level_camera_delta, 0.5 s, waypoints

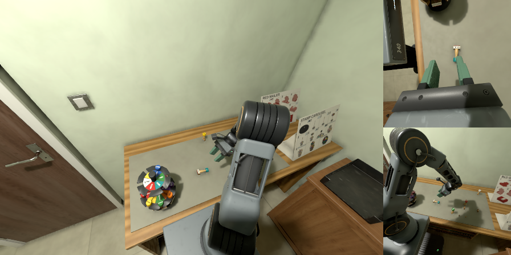R 126 580 424, -60 76 -26, -40 0 92, 38. Base. Camera 764, 0 66 75, 100 0 0

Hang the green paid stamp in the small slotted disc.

R656561493500567499500 B500500500
